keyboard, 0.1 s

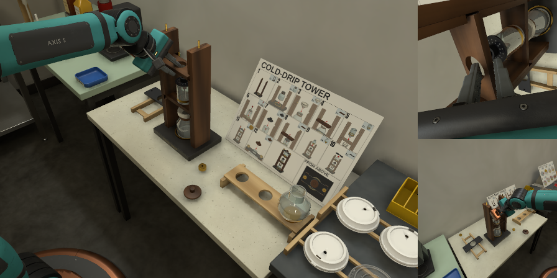R -102 508 883, 49 74 45, -55 67 -50, 19. Base. Camera 804, 0 67 75, 100 0 0

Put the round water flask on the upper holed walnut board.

> d2 w2 i1 l1
